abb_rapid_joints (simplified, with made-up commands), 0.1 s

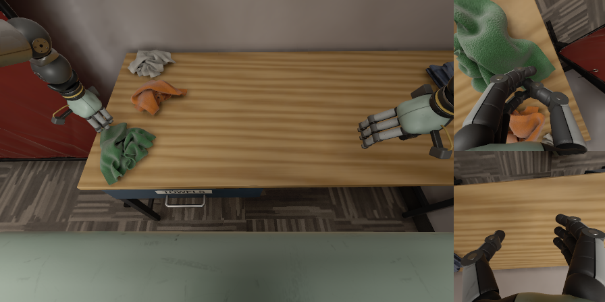R joints 157 82 -147 131 -85 5 45, 407 -402 1000, 19 1 -98, -2 100 1, 86, tips 0 -53 145, 23 51 146, 0 51 147, -23 51 147. L joints 104 56 -123 86 -69 9 -5, 546 433 862, 0 0 -100, 56 83 0, 0, tips 0 -2 141, 23 2 144, 0 -13 148, -23 2 144. Torso joints 718. Base. Head 0 60. Camera 120 0 1427, 49 0 -87, 0 -100 0
T_ROB_R: MoveAbsJ [157.3,81.5,-146.6,130.8,-84.5,5.2,44.9], v10, fine, tool0;
T_ROB_R: g_MoveTo 85.9;
T_ROB_R: Set_thumb [0.0,-52.6,145.1];
T_ROB_R: Set_index [23.0,51.4,146.3];
T_ROB_R: Set_middle [0.0,51.1,146.6];
T_ROB_R: Set_ring [-23.0,50.9,146.7];
T_ROB_L: MoveAbsJ [103.8,55.8,-123.2,85.5,-68.7,9.2,-4.7], v10, fine, tool0;
T_ROB_L: g_MoveTo 0.0;
T_ROB_L: Set_thumb [0.0,-1.9,141.4];
T_ROB_L: Set_index [23.0,1.9,144.1];
T_ROB_L: Set_middle [0.0,-13.2,148.3];
T_ROB_L: Set_ring [-23.0,1.9,144.1];
Set_torso [717.6];
Set_base [0.0,0.0,0.0];
Set_head [0.1,60.3];

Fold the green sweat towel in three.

T_ROB_R: g_MoveTo 85.4;
T_ROB_R: Set_thumb [0.0,-52.7,145.2];
T_ROB_R: Set_index [23.0,51.6,146.0];
T_ROB_R: Set_middle [0.0,51.2,146.2];
T_ROB_R: Set_ring [-23.0,50.8,146.8];
T_ROB_L: MoveAbsJ [103.6,55.2,-123.4,83.9,-68.7,10.5,-6.6], v80, fine, tool0;
T_ROB_L: g_MoveTo 3.5;
T_ROB_L: Set_thumb [0.0,14.1,144.4];
T_ROB_L: Set_index [23.0,-14.1,147.1];
T_ROB_L: Set_middle [0.0,-16.2,146.3];
T_ROB_L: Set_ring [-23.0,-14.1,147.1];
Set_base [0.0,-0.1,0.0];
